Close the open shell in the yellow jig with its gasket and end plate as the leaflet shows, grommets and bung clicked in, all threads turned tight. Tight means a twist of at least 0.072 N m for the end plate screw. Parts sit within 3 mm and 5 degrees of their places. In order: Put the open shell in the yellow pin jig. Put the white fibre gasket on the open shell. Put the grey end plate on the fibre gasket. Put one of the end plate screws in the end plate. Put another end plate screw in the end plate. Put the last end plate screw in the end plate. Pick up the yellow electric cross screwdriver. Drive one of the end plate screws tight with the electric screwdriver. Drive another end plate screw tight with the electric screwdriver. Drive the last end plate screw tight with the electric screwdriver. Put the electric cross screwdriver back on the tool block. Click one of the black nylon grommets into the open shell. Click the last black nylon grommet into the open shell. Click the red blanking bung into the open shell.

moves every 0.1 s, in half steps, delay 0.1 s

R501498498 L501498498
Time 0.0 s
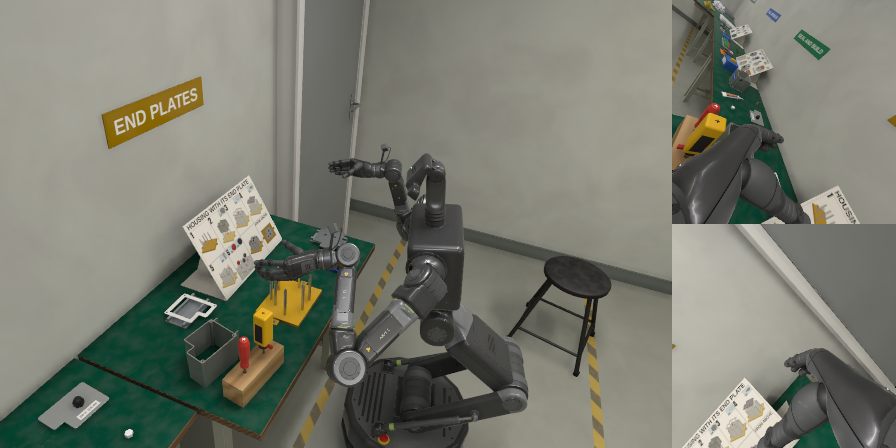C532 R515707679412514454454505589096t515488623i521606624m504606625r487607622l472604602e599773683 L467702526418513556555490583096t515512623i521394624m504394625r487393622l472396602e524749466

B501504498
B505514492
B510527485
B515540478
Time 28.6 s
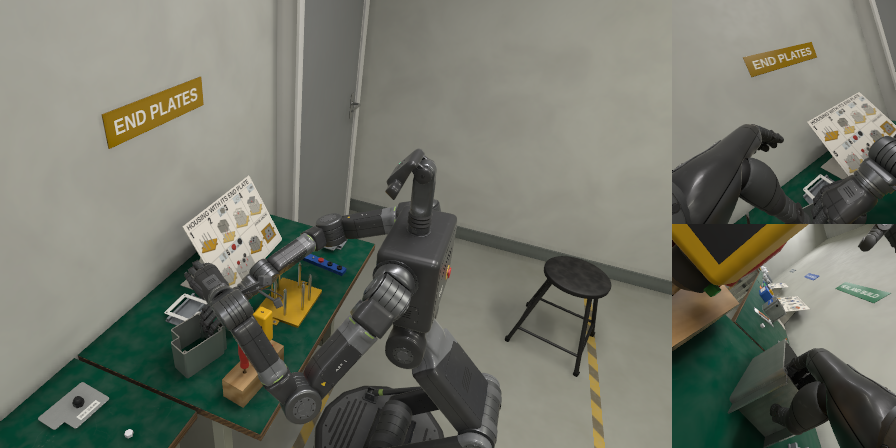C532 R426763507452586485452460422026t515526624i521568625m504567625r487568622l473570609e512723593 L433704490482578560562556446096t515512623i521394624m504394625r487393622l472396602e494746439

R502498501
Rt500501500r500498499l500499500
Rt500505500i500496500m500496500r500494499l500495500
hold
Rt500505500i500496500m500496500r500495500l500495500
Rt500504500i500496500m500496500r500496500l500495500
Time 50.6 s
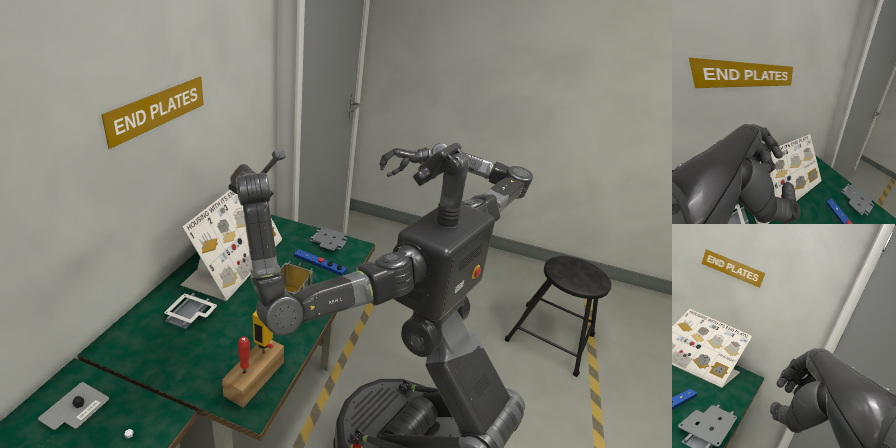C532 R564704678438578490424443531022t515529625i521565625m504565625r487565621l472567609e681690644 L455654541532567567579520442017t517477607i517432608m506456575r490460566l478461560e477696467

L441508538493480468500
L442514536491480469500t499502499i501507498m500500499r500499499l501499499
L444522537489478468500t500504500i500501500r500499500l501499500
L449528537488478470500t500499500
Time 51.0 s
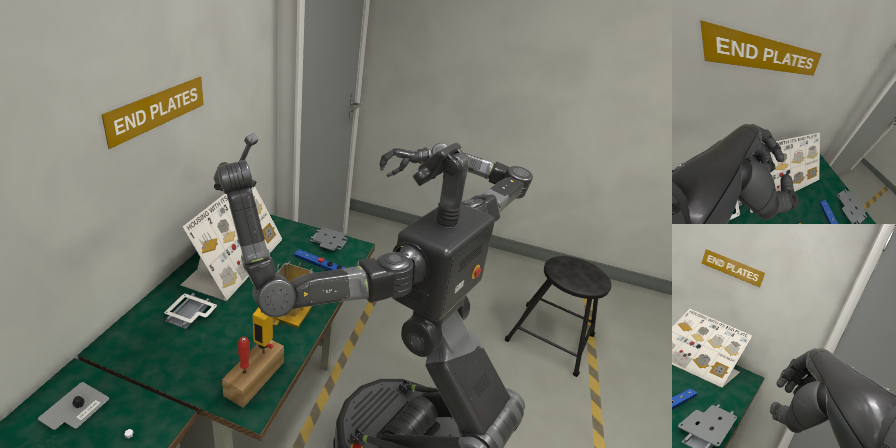C532 R564704678438578490424443531022t515529625i521565625m504565625r487565621l472567609e681690644 L443656548538563568588497453010t517472606i518438607m506456574r490460566l479461559e473693477

L449536535488478470500t501492497i501506497m500500499r500500499l500500499
L450542534487478472500t500499500i499500500m500500501r500501500l500501500
L454550531484476472500t500500501i499498501m500500501
L456556530482474473500l500500501
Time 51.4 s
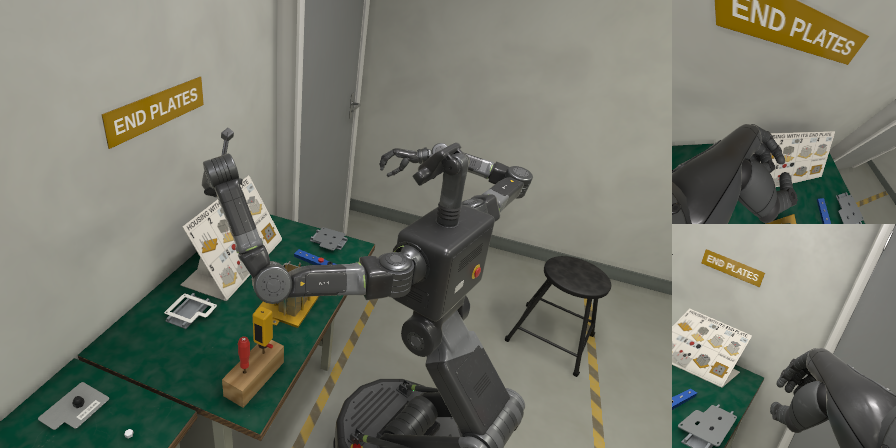C532 R564704678438578490424443531022t515529625i521565625m504565625r487565621l472567609e681690644 L434662554541560569591477466005t518468605i518440606m506457574r490460566l479461559e472691483

L458562526483474476500
L459568525482474478500r500499500
L461576521479474479500
L463580516478474481500
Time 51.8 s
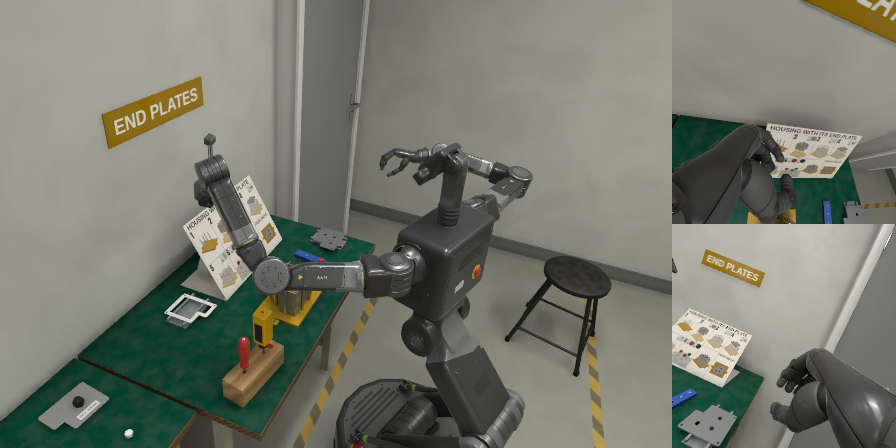C532 R564704678438578490424443531022t515529625i521565625m504565625r487565621l472567609e681690644 L425675560540561568589457486008t517470607i518436608m506456574r490460566l479461560e471691489

L467586513477474482500
L468590507477472484500
L470594503476472486500
L472596498475472488500e499518511
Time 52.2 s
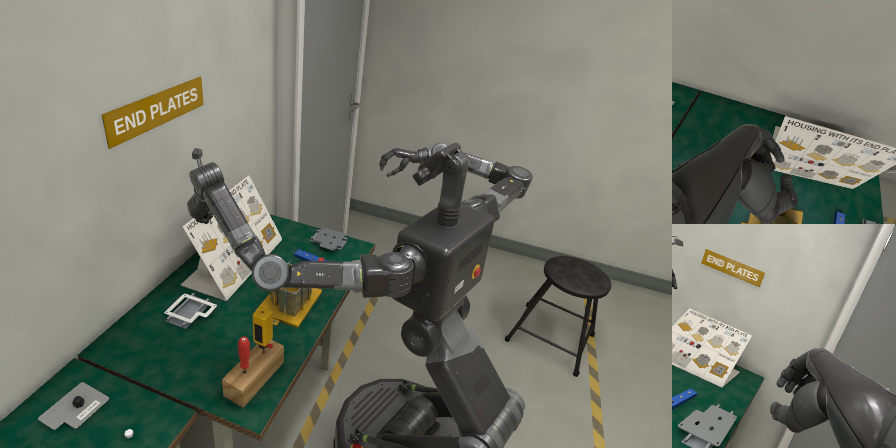C532 R564704678438578490424443531022t515529625i521565625m504565625r487565621l472567609e681690644 L417695563535568565582444513008t517470607i518436608m506456574r490460566l479461560e470695495

L472600493474472490500e500520509
L472602489474470494500e500526509
L475602483473472496500e502528510
L477602480472472498500e502526510
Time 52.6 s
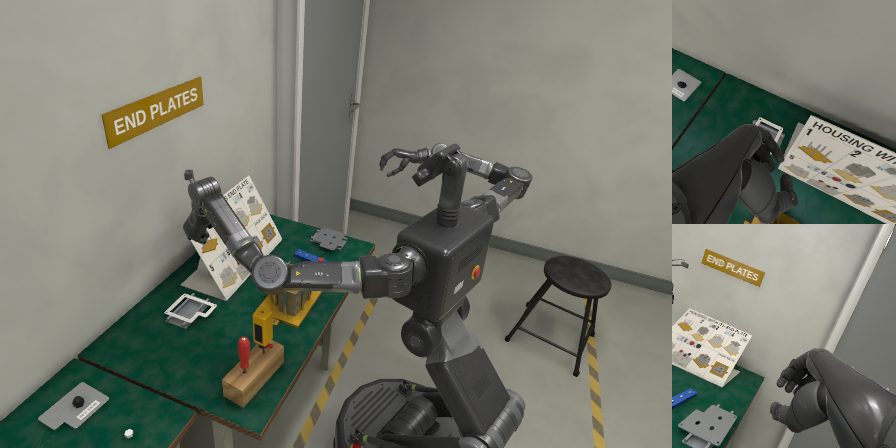C532 R564704678438578489424443531022t515529625i521565625m504565625r487565621l472567609e681691644 L411716562528576558573444539008t517470607i518436608m506456574r490460566l479461560e470700497

L477600473471472499500
L476600468472472502500
L475596464471472504500
L476592462471474506500
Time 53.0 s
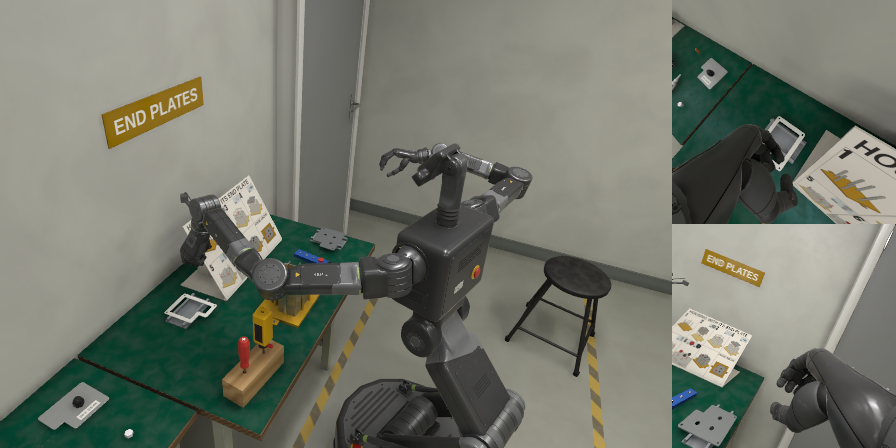C532 R564704678438578489424443531022t515529625i521565625m504565625r487565621l472567609e681691644 L405737556518587547563454562008t517470607i518436608m506456575r490460566l479461560e471705499

L476588457471474510500
L475584455472476513500
L474578452472476513500
L475572450472476513500
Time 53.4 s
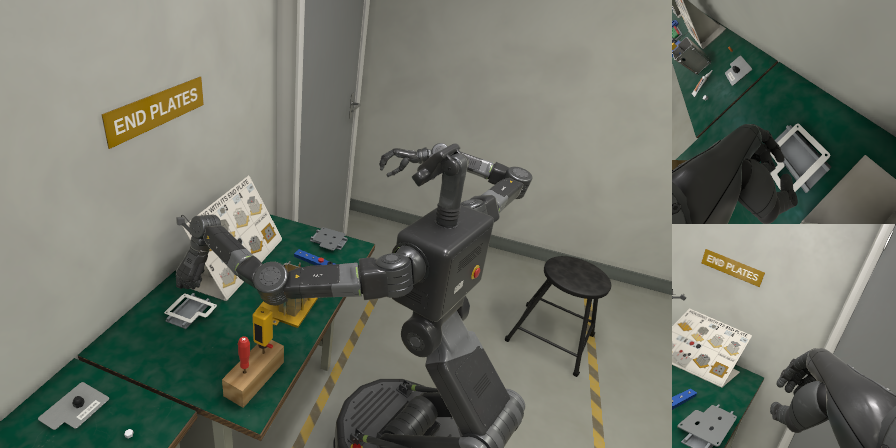C532 R564704678438578489424443531022t515529625i521565625m504565625r487565621l472567609e681691644 L400754548507594532554469579008t517470607i518436608m506456575r490460566l479461560e471710501

L474564448472476517500
L475556450473478518500
L478544458479484516500
L486528469483488512500
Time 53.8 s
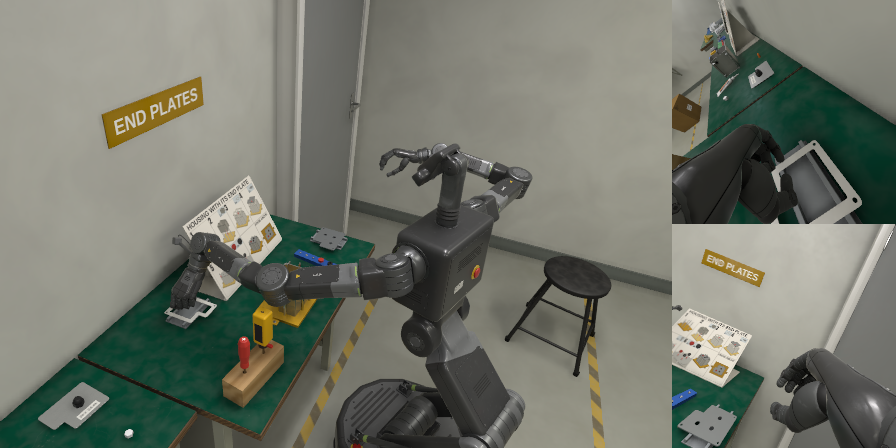C532 R564704678438578490424443531022t515529625i521565625m504565625r487565621l472567609e681691644 L395768537493599513542491590008t517470607i518436608m506456575r490460566l479461560e473714506

L494514481
hold
hold
hold
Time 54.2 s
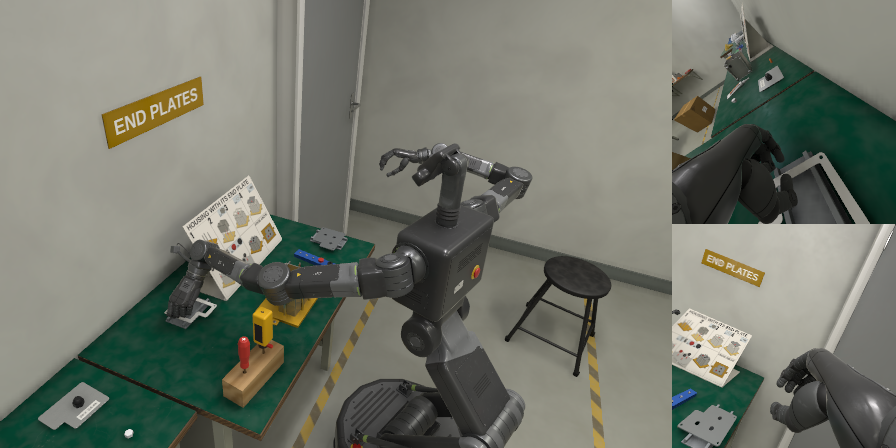C532 R564704678438578489424443531022t515529625i521565625m504565625r487565621l472567609e681691644 L392772533488599505537500593008t517470607i518436608m506456575r490460566l479461560e473716509

hold
hold
hold
L502498496
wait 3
L501510498
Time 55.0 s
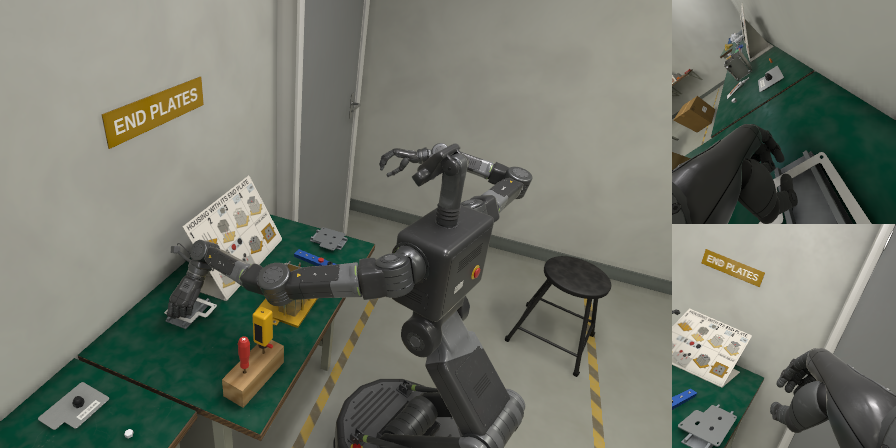C532 R564704678438578489424443531022t515529625i521565625m504565625r487565621l472567609e681691644 L393772532488599505537500593008t517470607i518436608m506456575r490460566l479461560e473716509

L504520497
L504528497
L502526496
L501522498
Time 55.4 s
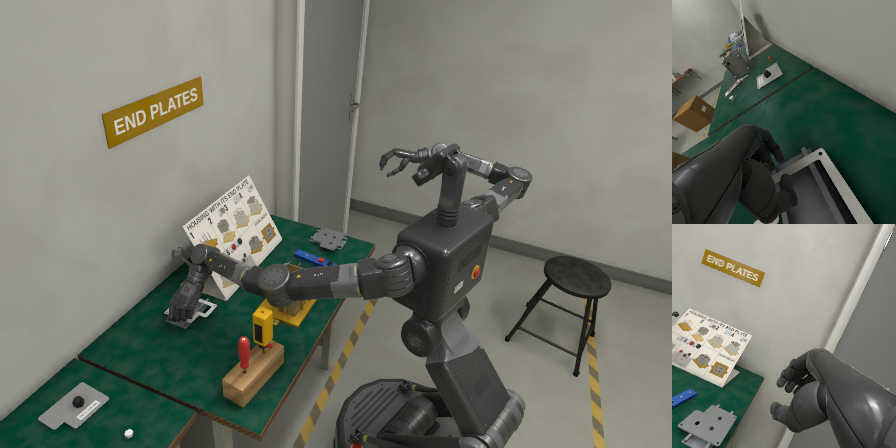C532 R564704678438578489424443531022t515529625i521565625m504565625r487565621l472567609e681691644 L393777532488599505537500593008t517470607i518436608m506456575r490460566l479461560e474718510

L501514498
L501506498499500502500
hold
L501498498
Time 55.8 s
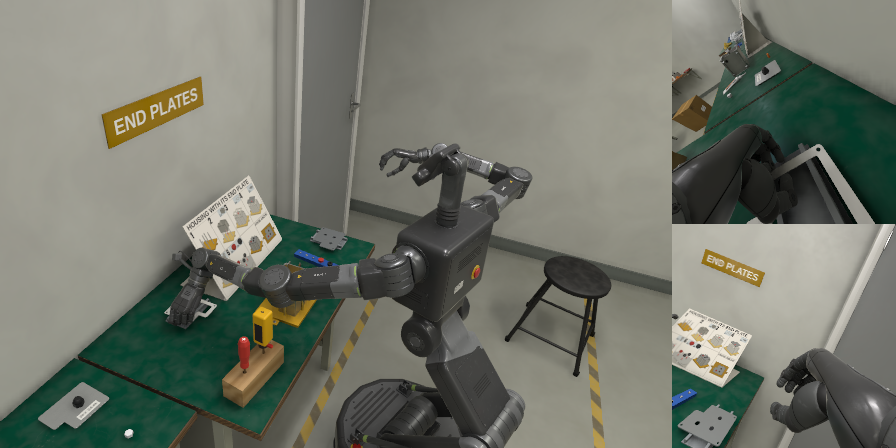C532 R564704678438578489424443531022t515529625i521565625m504565625r487565621l472567609e681691644 L393779532487599505537500593008t517470607i518436608m506456575r490460566l479461560e474719510

Lt500497500i500503500
Lt500495500i501505500
Li501505500
Li501505500
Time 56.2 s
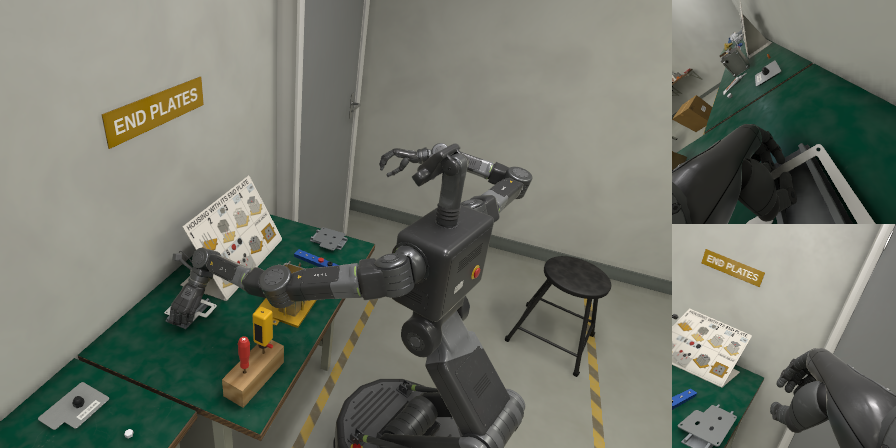C532 R564704678438578489424443531022t515529625i521565625m504565625r487565621l472567609e681691644 L393779532487599505537500593003t517466607i518440608m506456574r490460566l479461560e474719510

Lt500502499i500501499
Lt500501498i500502498m500500498r500500498l500500499
Lm500500497r500500497l500500498
Lt500499499i500502499m500500497l500500497
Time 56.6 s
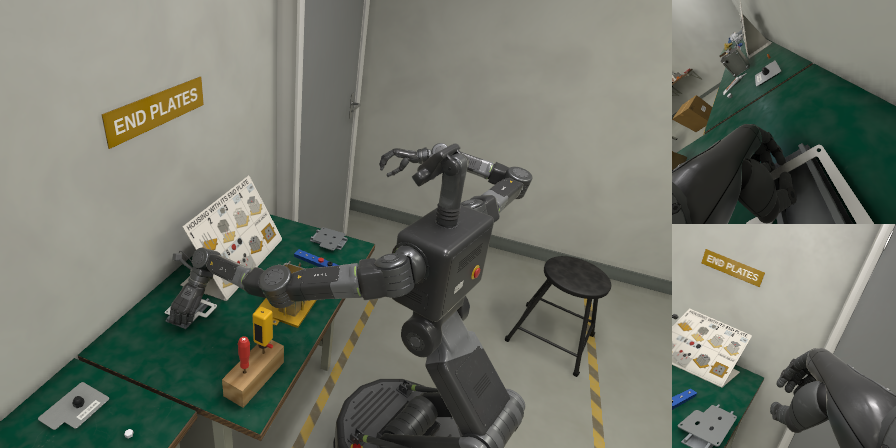C532 R564704678438578489424443531022t515529625i521565625m504565625r487565621l472567609e681691644 L393779532487599505537500593003t517467606i518442607m506456573r490460565l479461559e474719510

Li500502500m500500497r500500497
Ll500499498
hold
Lm500500499
L501494498
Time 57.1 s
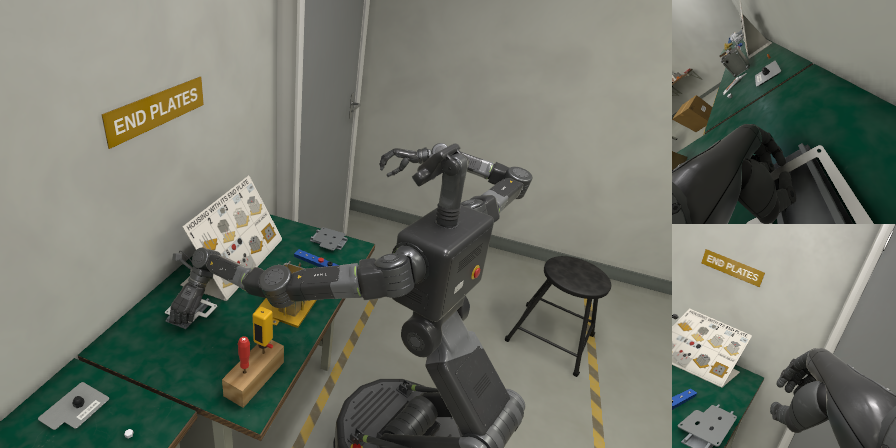C532 R564704678438578489424443531022t515529625i521565625m504565625r487565621l472567609e681691644 L393779532487599505537500593002t517467605i518443607m506456570r490460562l478460556e474719510

L501484498e496488494
L501476498
L500468500t500499500
L501470498
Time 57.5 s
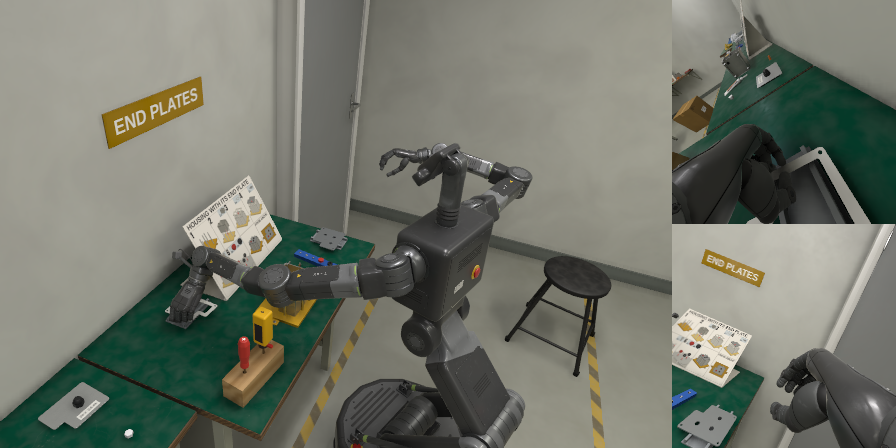C532 R564704678438578490424443531022t515529625i521565625m504565625r487565621l472567609e681691644 L393776532487599505537500593002t517467606i519443607m507456569r490460562l478460556e474717509

L501470498
L501480498t500498500i500502500
hold
L501496498
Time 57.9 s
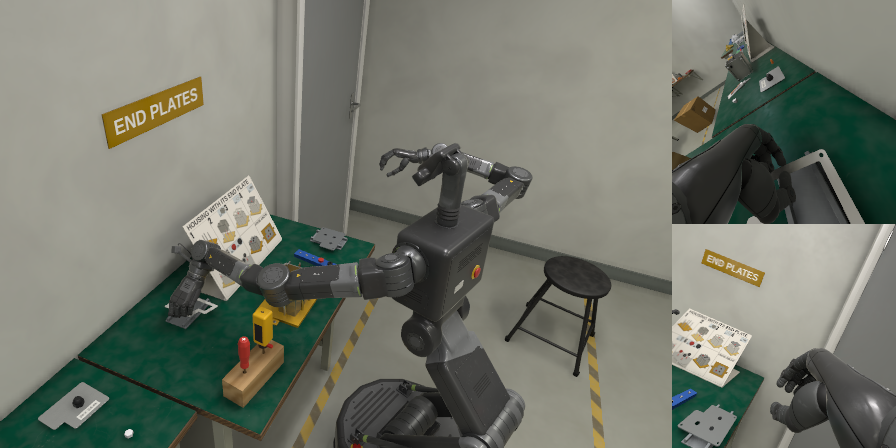C532 R564704678438578489424443531022t515529625i521565625m504565625r487565621l472567609e681691644 L393771532487599505537500593001t517466606i519444607m507456569r490460562l478460556e473715507

L501498498t500499499i500502499
hold
L501500498t500499500
L501508498
L501518498
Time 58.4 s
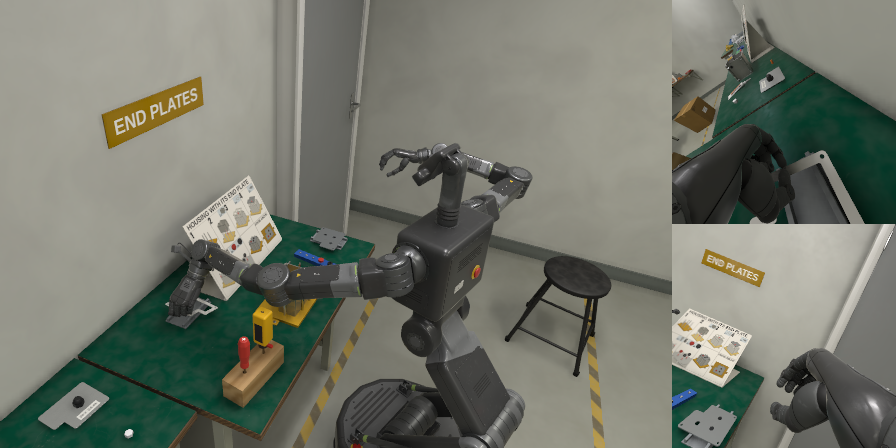C532 R564704678438578489424443531022t515529625i521565625m504565625r487565621l472567609e681691644 L393771532487599505537500593000t517464605i519445607m507456569r490460562l478460556e473715507

L500524500
L500524500t500499500i500502499
L501524498
L501520498
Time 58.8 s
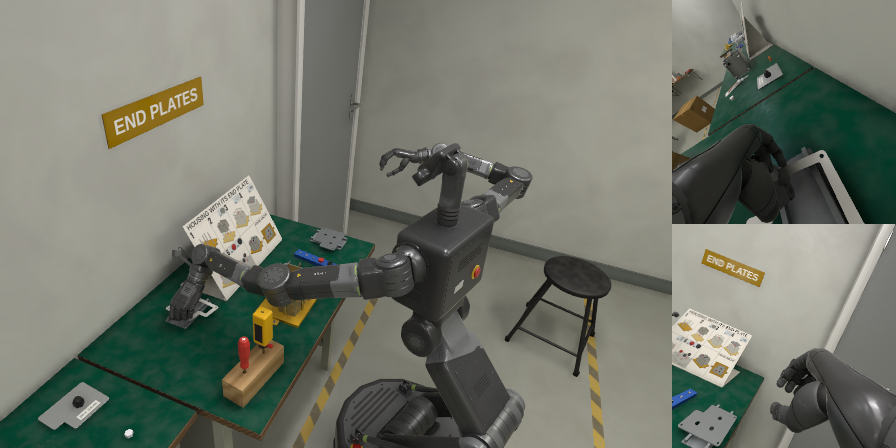C532 R564704678438578489424443531022t515529625i521565625m504565625r487565621l472567609e681691644 L393777532487599505537500593000t517463605i519445608m507456569r490460562l478460556e474718510

L501512498
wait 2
Lt500501501i500502499
Lt500503501i500498499m500500502r500500502l501500501
Lt500506502i499493499l501501503
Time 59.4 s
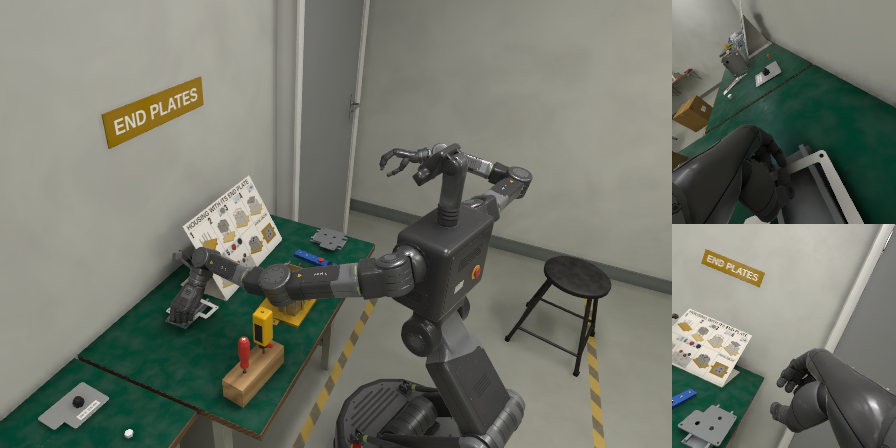C532 R564704678438578489424443531022t515529625i521565625m504565625r487565621l472567609e681691644 L393778532487599505537500593000t517462604i519444608m507456570r490460562l479460556e474718510

Lt500508503i499492499m500499503
Lt500508503i499494500m500500502r500500502l500501502
Lm500500502
Lt500505502m500500502r500500502l500500501
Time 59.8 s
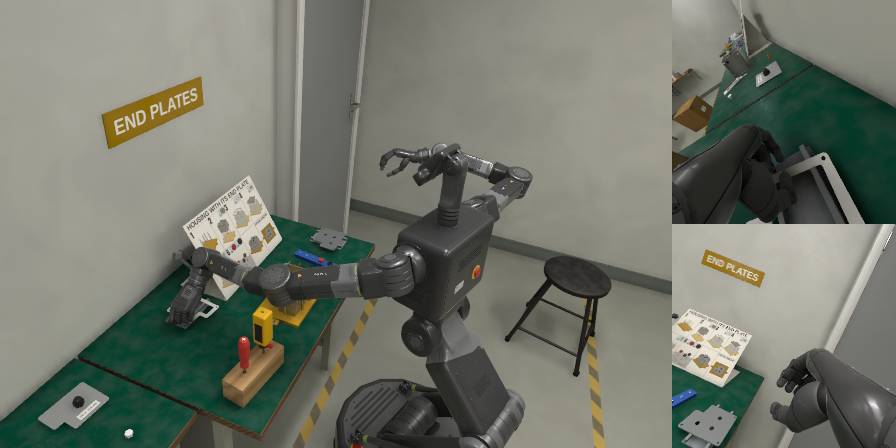C532 R564704678438578489424443531022t515529625i521565625m504565625r487565621l472567609e681691644 L393778532487599505537500593007t518468605i518436607m507456573r491460565l479461559e474718510

Lt500505502
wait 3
Lt500502502
L501496498
L501484498
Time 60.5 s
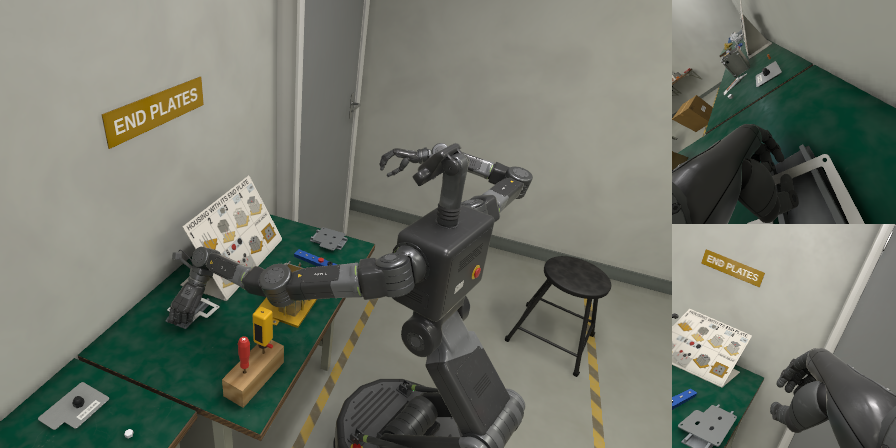C532 R564704678438578489424443531022t515529625i521565625m504565625r487565621l472567609e681691644 L393778532487599505537500593009t518471606i518436607m507456574r491460566l479461560e474718510

L500472500
L499464502t500499500
L499470502t500498499
L500484500501500498500
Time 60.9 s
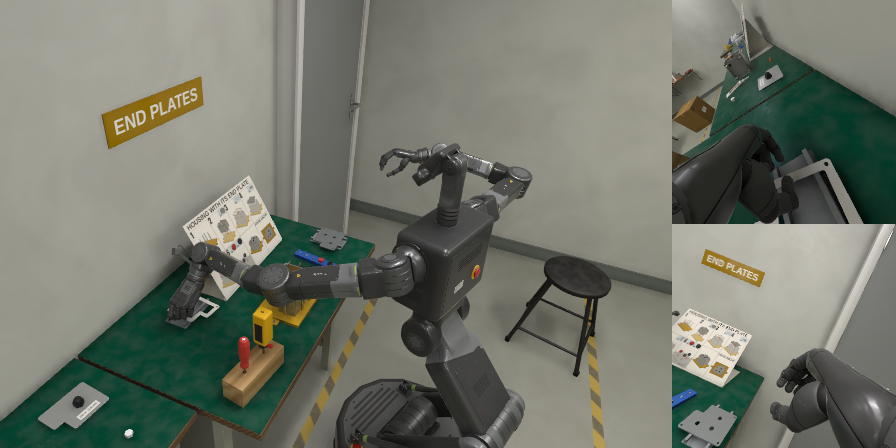C532 R564704678438578489424443531022t515529625i521565625m504565625r487565621l472567609e681691644 L393773532487599505537500593010t518471607i518436607m507456574r491460566l479461560e473716509

Lt500498499
hold
hold
L502506501499508502500
L505514504499516502500
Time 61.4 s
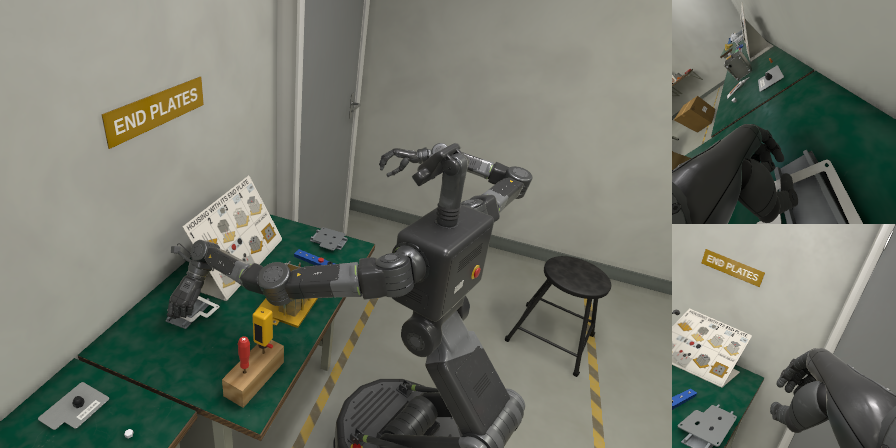C532 R564704678438578489424443531022t515529625i521565625m504565625r487565621l472567609e681691644 L393772532488599505537500593009t518470606i518436607m507456574r491460566l479461560e473716509

L505526504502518501500
L505530504502514501500
L502526501
L501518498
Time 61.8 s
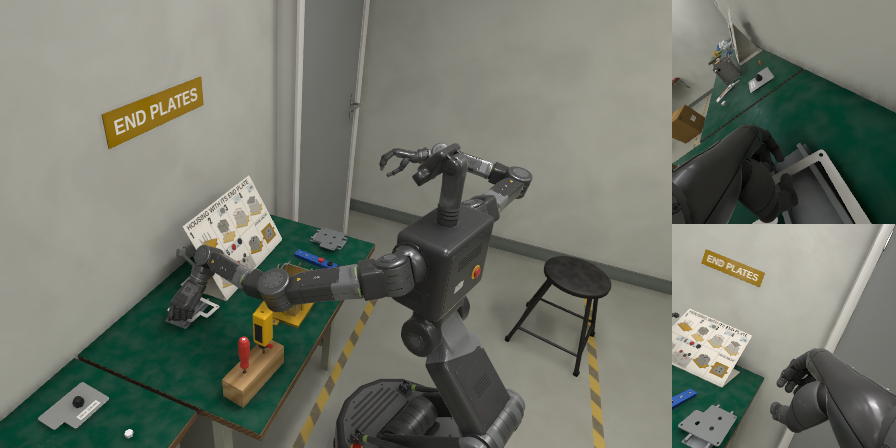C532 R564704678438578489424443531022t515529625i521565625m504565625r487565621l472567609e681691644 L393777534487599507547500588008t518470606i518436607m507456574r491460566l479461560e474719505

hold
hold
hold
Lt500496500i501505500
hold
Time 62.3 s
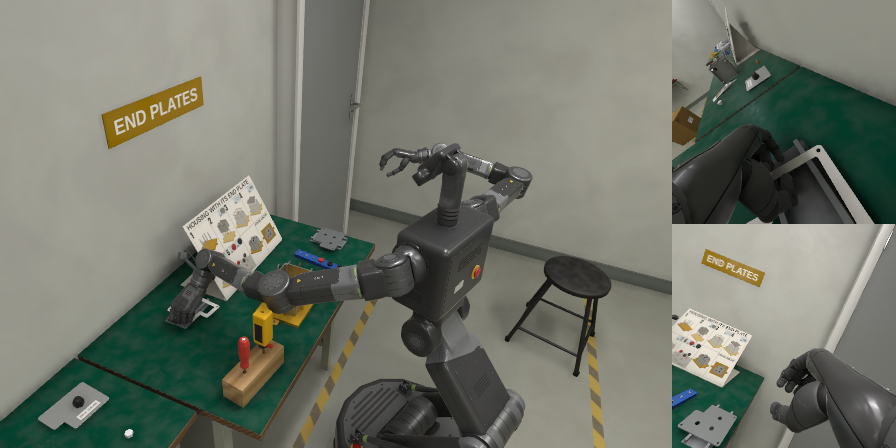C532 R564704678438578489424443531022t515529625i521565625m504565625r487565621l472567609e681691644 L393779534487599507548500588008t518470606i518436607m507456574r491460566l479461560e474720505

Li501505500
Lt499498500i500505500
Lt500501500i499500500
Lt500501499i500501499m500500499r499500499l500500499
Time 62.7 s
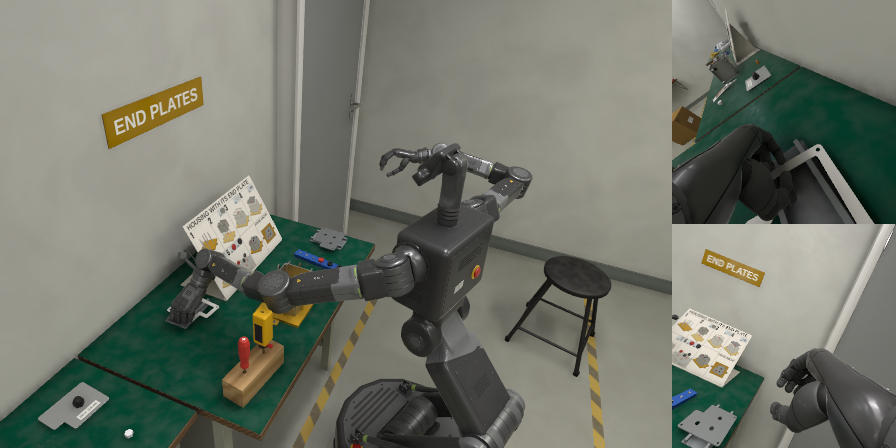C532 R564704678438578489424443531022t515529625i521565625m504565625r487565621l472567609e681691644 L393779534487599507548500588003t518467607i518441608m507456574r490460566l479461560e474720505

Lm500500497r499500497l500500498
Lt500498499i500503499r500500497l500500497
Lm500500497
Lr500499498l500499498
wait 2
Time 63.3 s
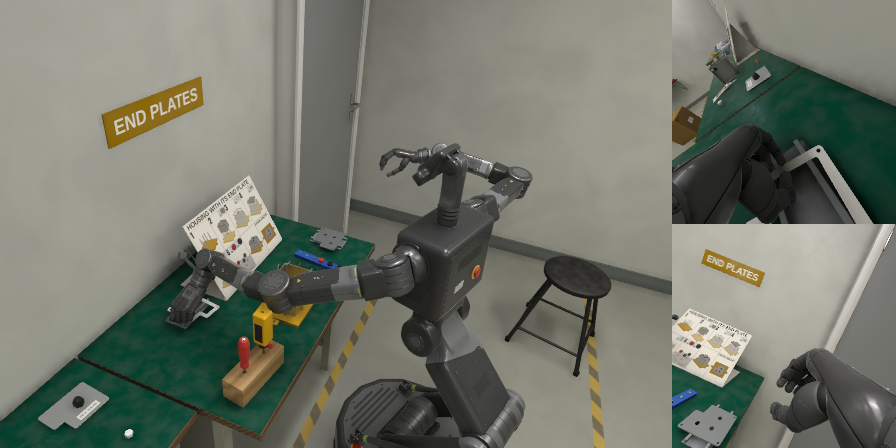C532 R564704678438578489424443531022t515529625i521565625m504565625r487565621l472567609e681691644 L393779534487599507548500588002t518466606i518443607m507456570r490459562l478460556e474720505

L500490500
L500480500
L501470498e494482490
L501468498
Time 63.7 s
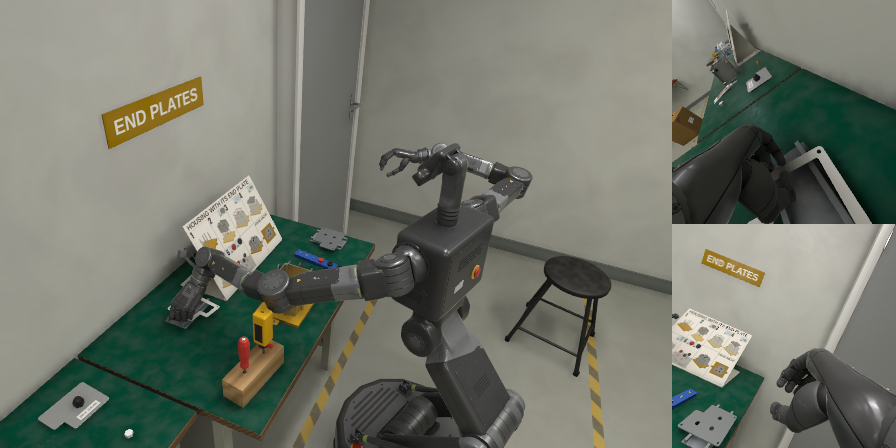C532 R564704678438578489424443531022t515529625i521565625m504565625r487565621l472567609e681691644 L393776534487599507548500588001t518466606i519443607m507456570r490459562l478460556e474718504

L501470498
L501476498
L501484498
hold
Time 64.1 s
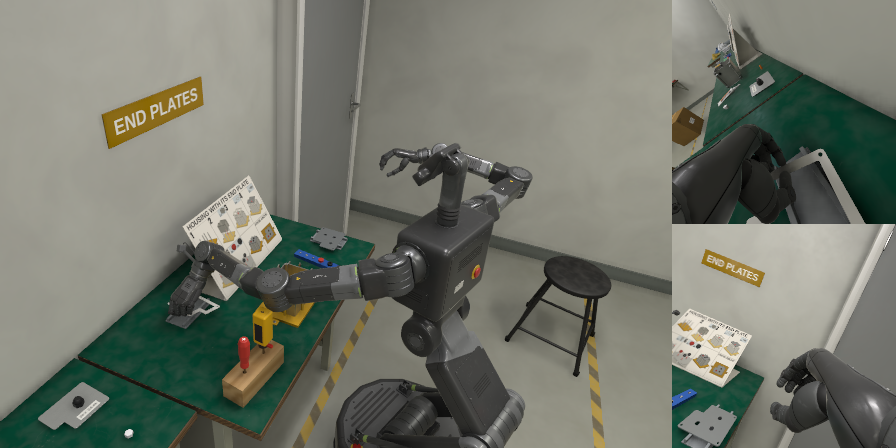C532 R564704678438578489424443531022t515529625i521565625m504565625r487565621l472567609e681691644 L393771534487599507548500588001t518466606i519443607m507456570r490459562l478460556e473716503

hold
hold
R501492498 L501494498
R502480496e501486498 L501482498e506498505
R504464497e503468499 L501464498e513490511
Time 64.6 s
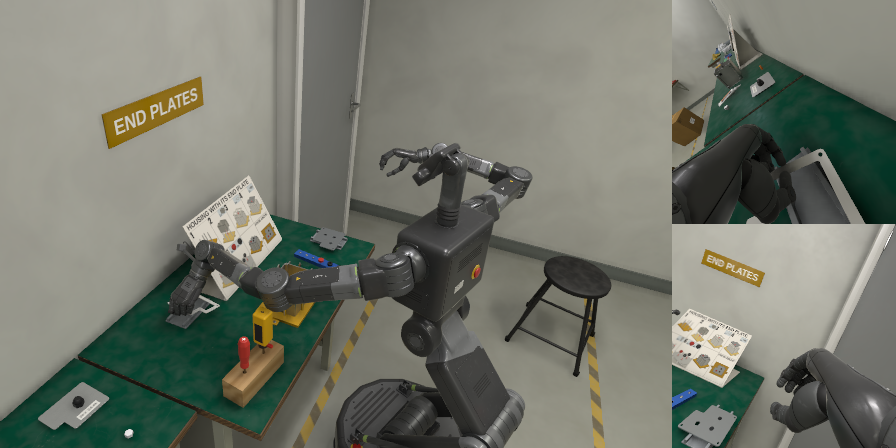C532 R564702678438578489424443531022t515529625i521565625m504565625r487565621l472567609e681690644 L393770534487599507548500588001t518466606i519443607m507456570r490459562l478460556e473716503

R504450497502500501500e503456499 L501450498e514478516
R502442496e499458502 L501442498e514472516
R501446498e499462502 L501446498e513468515
R500454500e499462502 L500456500e511466514
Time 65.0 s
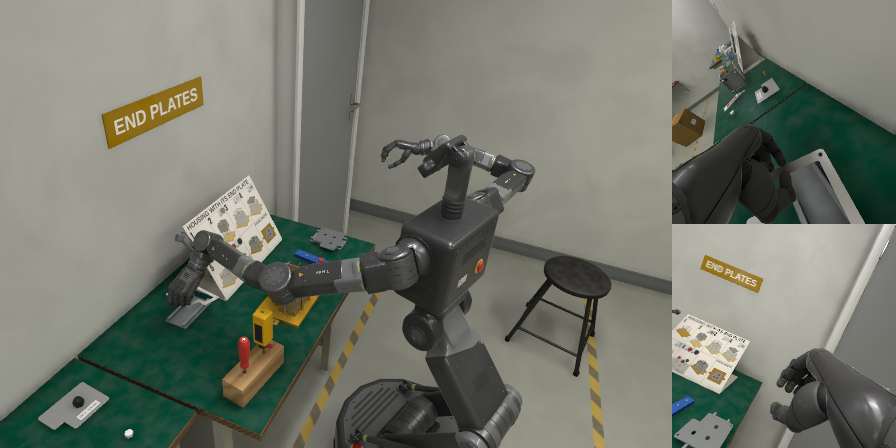C532 R564692678438577490424443531022t515529625i521565625m504565625r487565621l472567609e681682644 L393759534487599507548500588001t518466606i519443607m507456570r490459562l478460556e476710506

R500462500e500464500 L501462498e510466512
R499464497e500462500 L500464500e510466512
R501458498e500464500 L501462498e510466512
R501464498e500464500 L501462498e509466513
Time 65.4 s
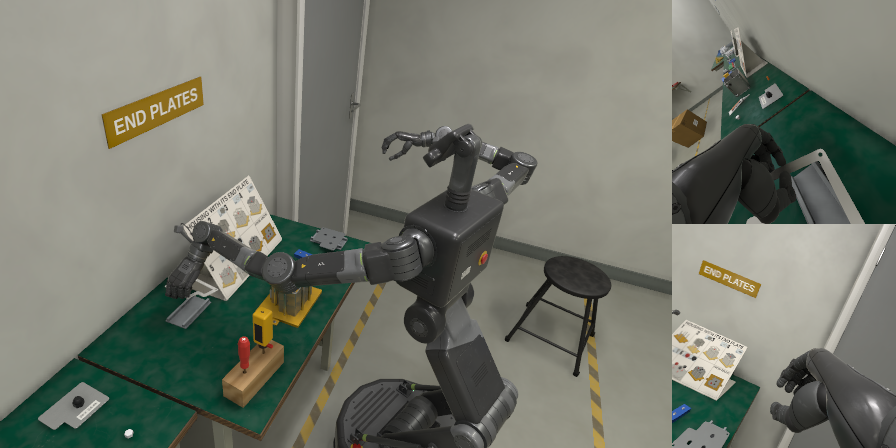C532 R564685678438578490424443531022t515529625i521565625m504565625r487565621l472567609e681674644 L393752534487599507548500588001t517466606i519443607m507456570r490459562l478460556e478703509

R501456498e499460502 L501460498e509464513
R501460498e500458500 L501460498e511464514
R501468498e500456500 L501468498e510466516
R499480497500500500500e500468500 Le510482516
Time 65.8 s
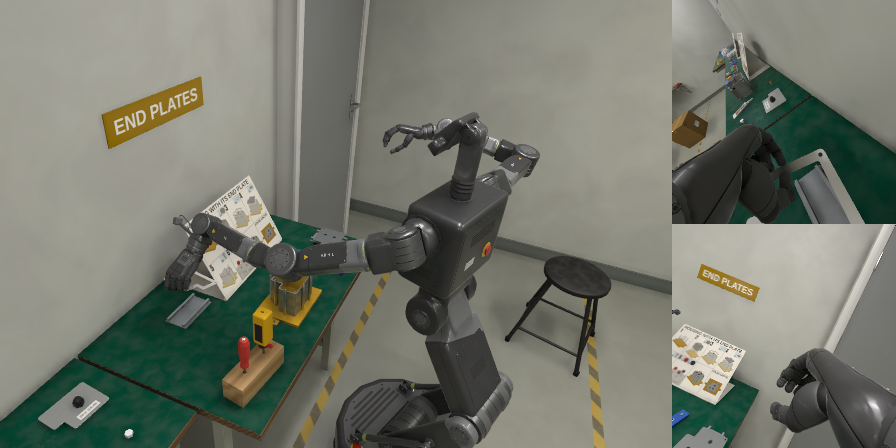C532 R564676678437577490424443531022t515529625i521565625m504565625r487565621l472567609e681666644 L393744534487599507548500588001t517466606i519443607m507456570r490459562l478460556e480696511

L501494498
hold
R501494498
hold
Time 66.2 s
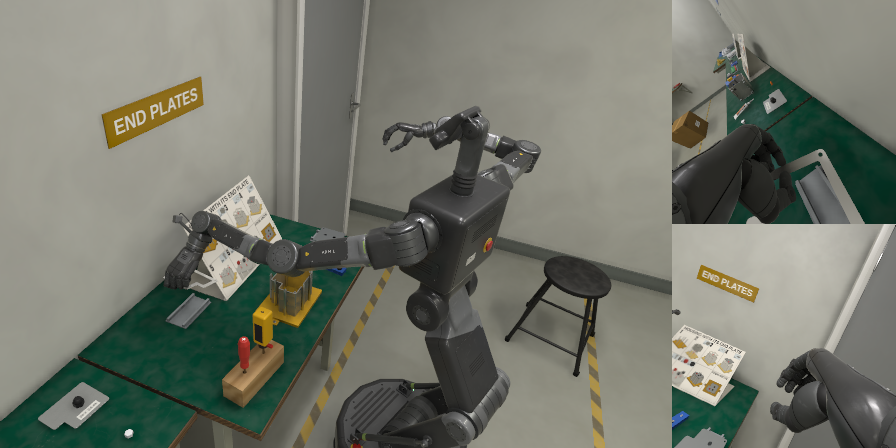C532 R564676678438578490424443531022t515529625i521565625m504565625r487565621l472567609e681664644 L393744534487599507548500588001t517466606i519443607m507456570r490459562l478460556e480696513

hold
L501498498 B502500502
B509503514
B520506532
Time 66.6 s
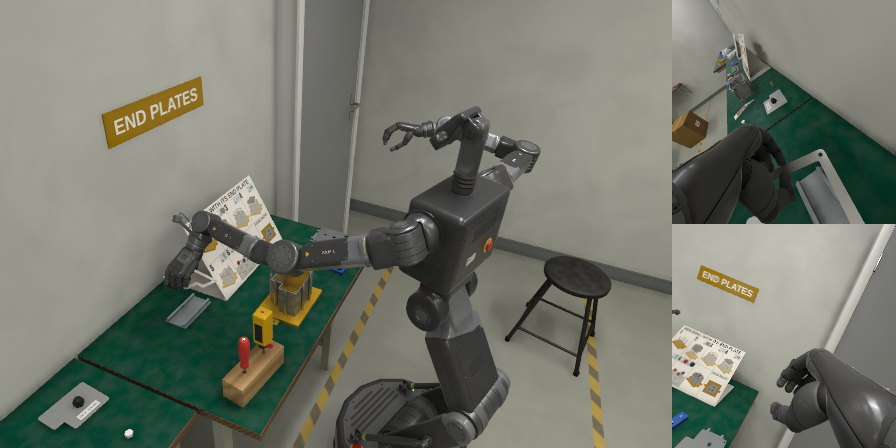C532 R563676678438577489424443530022t515529625i521565625m504565625r487565621l472567609e681665644 L393744533487599507547500588001t517466606i519443607m507456570r490459562l478460556e480696513

B530510548
B534511553
B530509546
B520505530
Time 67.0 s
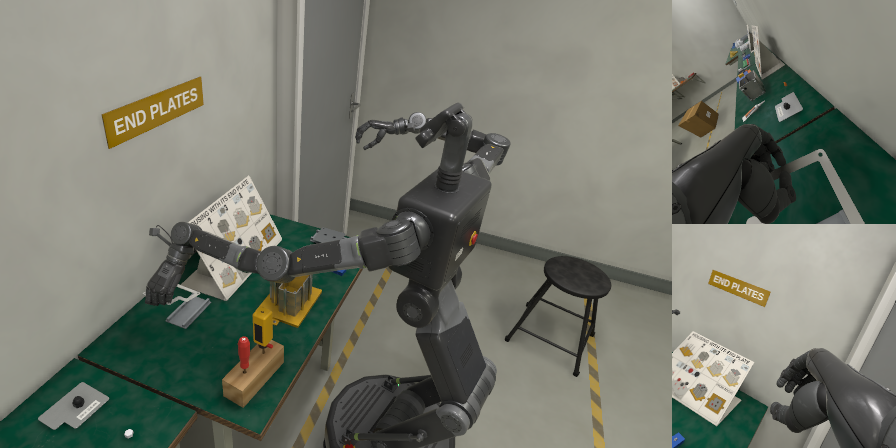C532 R532677678440578481420443520022t515529625i521565625m504565625r487565621l472567609e657665658 L383744512487599505535500594001t517466606i519443607m507456570r490459562l478460556e474695504

hold
hold
hold
hold
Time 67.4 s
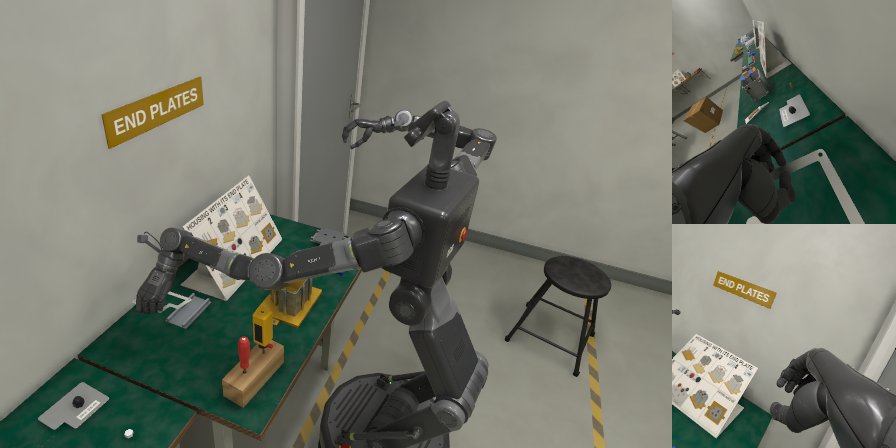C532 R526676676440578480420443517022t515529625i521565625m504565625r487565621l472567609e648663663 L382743505486599505532500595001t517466606i519443607m507456570r490459562l478460556e471697498

hold
hold
hold
hold
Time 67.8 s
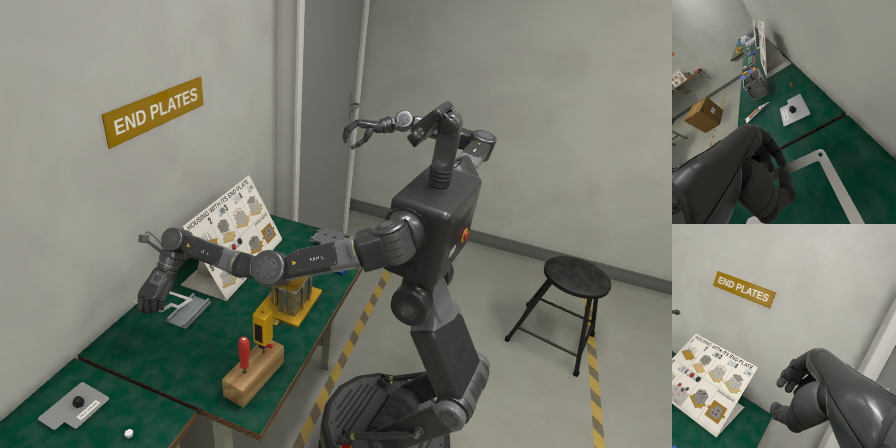C532 R525676677440578479420443518022t515529625i521565625m504565625r487565621l472567609e647665663 L381744506487599504532500595001t517466606i519443607m507456570r490459562l478460556e471696500

hold
R506496496
R501498498 L503498499
L513494500500506500500
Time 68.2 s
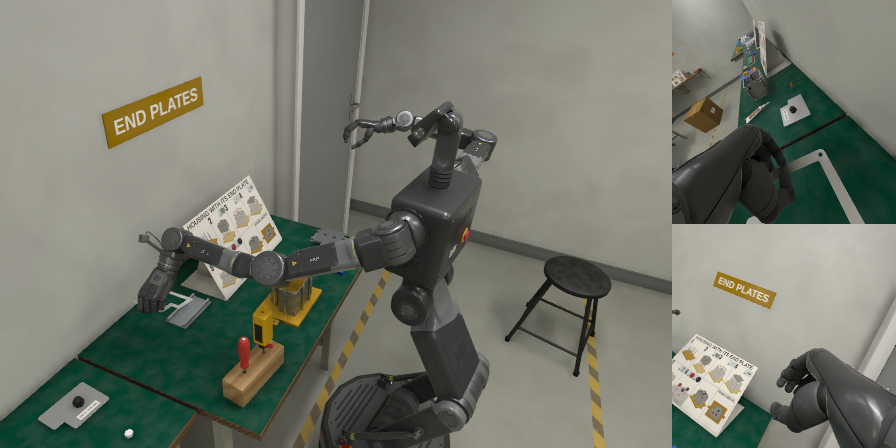C532 R525676677440578479420443517022t515529625i521565625m504565625r487565621l472567609e647664663 L382744506486599505532500595001t517466606i519443607m507456570r490459562l478460556e471696500

L530490497503512499500
L553484492503520499500
L569478491504526500500
L584476496505530498500
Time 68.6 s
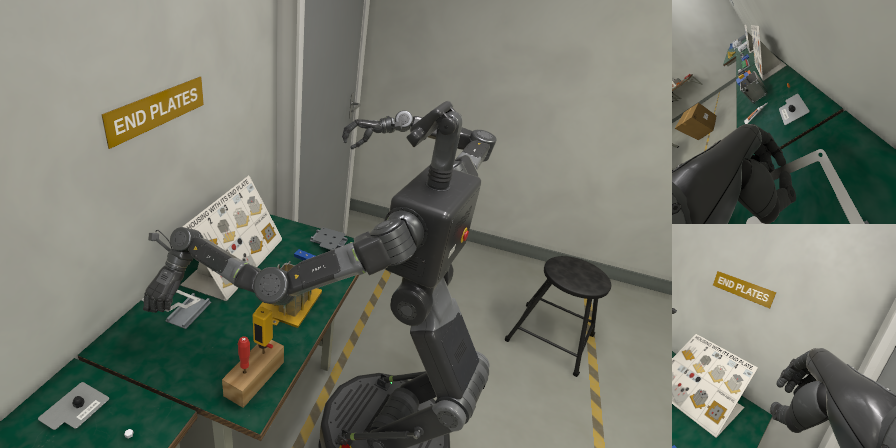C532 R525676677440578479420443517022t515529625i521565625m504565625r487565621l472567609e647664663 L391741506487599507543499590001t517466606i519443607m507456570r490459562l478460556e476705485

L595474502506534496500
L602476510504538495500
L601478516504540495500t500499500i500501500m500500499e540512417
L602482523504540495500i500501500e538504427
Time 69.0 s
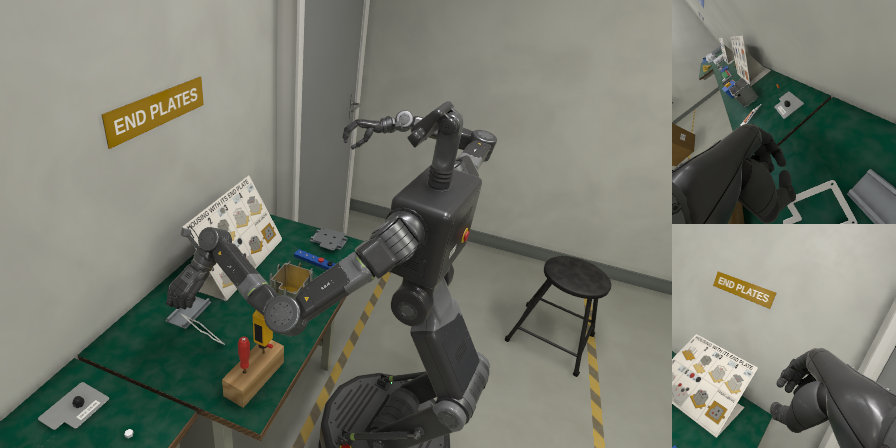C532 R525676677440578479420443517022t515529625i521565625m504565625r487565621l472567609e647665663 L408737507490599513562496579000t518465606i519444607m507456570r490459562l478460556e483710472

L583486522504532495500t500496501i500504501m499500505r500501504l501501504
L545492513t500496501
L512498503t500496500i501504500
Lt500496500m500500501r500500501
